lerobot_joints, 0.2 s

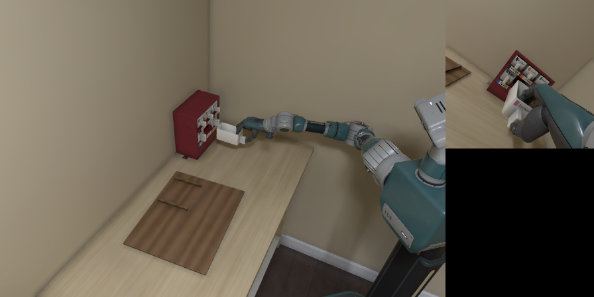R joints -47 54 57 106 35 -45 38, 379 -655 135, 33 -27 -90, 69 -59 43, 27, tips 14 22 124, 24 64 125, 6 64 125, -10 43 55, -22 42 50. Torso joints 706. Base. Camera 777 494 1050, -20 -75 -63, -97 24 2
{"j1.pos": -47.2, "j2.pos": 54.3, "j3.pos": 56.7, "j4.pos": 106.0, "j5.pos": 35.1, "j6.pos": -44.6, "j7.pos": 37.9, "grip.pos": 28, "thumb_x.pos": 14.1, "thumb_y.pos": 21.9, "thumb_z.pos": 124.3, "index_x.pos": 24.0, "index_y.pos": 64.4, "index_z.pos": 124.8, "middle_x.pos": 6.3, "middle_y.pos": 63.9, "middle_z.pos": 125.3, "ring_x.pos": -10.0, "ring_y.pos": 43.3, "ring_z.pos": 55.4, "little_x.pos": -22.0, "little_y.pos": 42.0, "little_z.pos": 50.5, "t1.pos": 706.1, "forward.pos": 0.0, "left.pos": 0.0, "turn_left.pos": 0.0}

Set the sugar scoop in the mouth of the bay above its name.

{"j1.pos": -45.9, "j2.pos": 57.2, "j3.pos": 55.6, "j4.pos": 101.3, "j5.pos": 36.9, "j6.pos": -43.2, "j7.pos": 36.7, "grip.pos": 13, "thumb_x.pos": 14.9, "thumb_y.pos": 45.9, "thumb_z.pos": 118.1, "index_x.pos": 22.3, "index_y.pos": 56.7, "index_z.pos": 122.6, "middle_x.pos": 5.6, "middle_y.pos": 50.9, "middle_z.pos": 120.0, "ring_x.pos": -10.3, "ring_y.pos": 42.7, "ring_z.pos": 55.6, "little_x.pos": -21.6, "little_y.pos": 42.0, "little_z.pos": 50.4, "t1.pos": 706.1, "forward.pos": 0.0, "left.pos": 0.0, "turn_left.pos": 0.0}
